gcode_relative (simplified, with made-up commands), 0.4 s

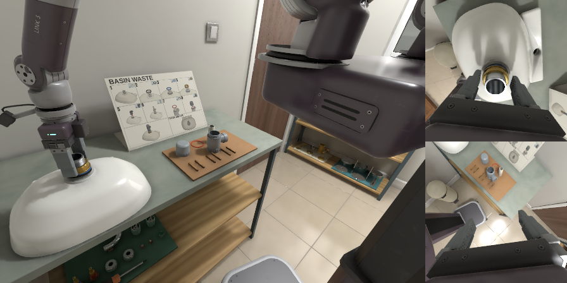R 318 -138 419, 26 35 -90, 94 -31 15, 94. L 315 592 143, 0 1 -100, 99 -17 0, 65. Camera -181 443 458, 78 -37 -50, -39 -92 6

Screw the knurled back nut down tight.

T2 G91 G1 X1.2 Y1.0 Z0.0 A-0.3 B-0.1 C47.4 S65.2
